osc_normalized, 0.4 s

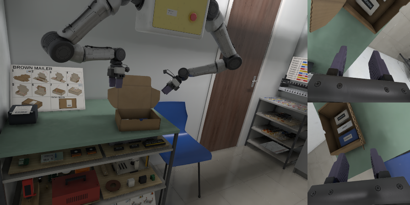R 194 -141 1021, 2 69 -72, 93 -28 -24, 46. L 149 212 1067, -14 1 -99, -90 -42 12, 47. Base. Camera -872 464 1332, 85 -42 -31, -40 -91 13

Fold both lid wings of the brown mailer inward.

[0.002, -0.002, -0.001, 0.000, 0.000, 0.000, 0.00, 0.565, 0.049, -0.067, -0.132, 0.139, -0.687, -0.01, 0.000, 0.000, 0.000]
